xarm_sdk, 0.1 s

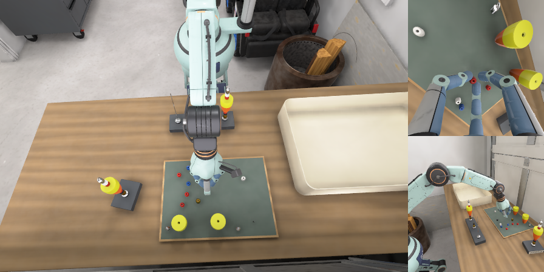R 689 -28 61, 36 -1 -93, 43 -89 17, 14, tips 0 -16 146, 12 7 146, -13 8 146. Base. Camera 842 -24 689, -46 -1 -89, 5 100 -4
arm.set_servo_cartesian([689.2, -28.3, 60.7, 169.5, -18.1, 29.3])
arm.set_gripper_position(83)
arm.move_thumb(0.0, -16.0, 145.8)
arm.move_index(11.7, 6.6, 145.7)
arm.move_middle(-12.9, 8.4, 145.6)
base.move(0.0, 0.0, 0.0)

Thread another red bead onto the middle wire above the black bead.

arm.set_servo_cartesian([654.7, -29.4, 99.8, 169.5, -17.7, 29.0])
arm.set_gripper_position(71)
arm.move_thumb(0.0, -14.8, 145.2)
arm.move_index(11.5, 6.3, 145.5)
arm.move_middle(-12.0, 6.8, 145.3)
base.move(-0.2, 0.0, 0.0)
